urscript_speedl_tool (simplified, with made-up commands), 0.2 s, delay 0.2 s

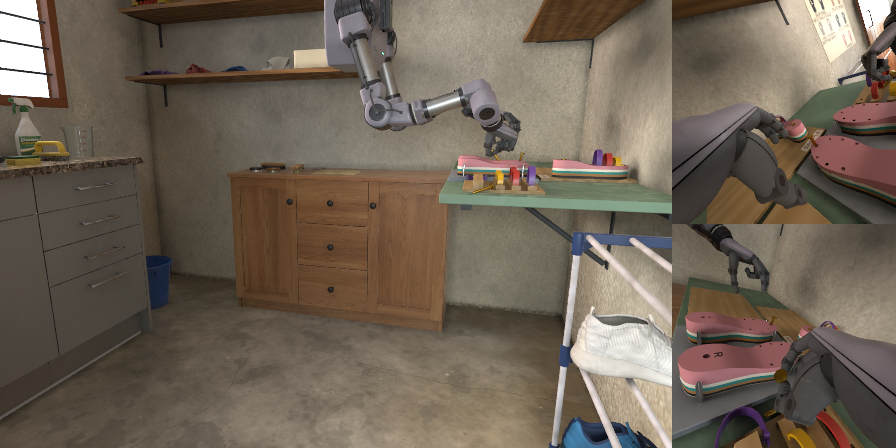R 521 98 1471, 1 92 39, 87 -20 44, 0, tips 15 37 108, 22 55 110, 5 44 67, -12 41 60, -27 38 55. L 657 42 1762, 14 92 -37, -60 38 70, 74, tips 15 -2 125, 25 -91 126, 5 -91 125, -11 -40 66, -27 -38 59. Base. Camera 1049, 0 22 98, 100 0 0

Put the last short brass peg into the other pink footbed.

right: speedl(in_tool([0.004, 0.118, 0.024, 0.03, 0.52, 0.48]), a=5)
right: rq_move(255)
right: set_thumb([0.003, 0.005, -0.001])
right: set_index([0.000, -0.004, -0.005])
right: set_middle([0.000, 0.000, 0.000])
right: set_ring([0.000, 0.000, 0.000])
right: set_little([0.000, 0.000, 0.000])
left: speedl(in_tool([0.000, 0.000, 0.000, 0.00, 0.00, 0.00]), a=5)
left: rq_move(58)
left: set_thumb([0.000, 0.000, 0.000])
left: set_index([0.000, 0.000, 0.000])
left: set_middle([0.000, 0.000, 0.000])
left: set_ring([0.000, 0.000, 0.000])
left: set_little([0.000, 0.000, 0.000])
set_base([0.000, 0.000, 0.00])
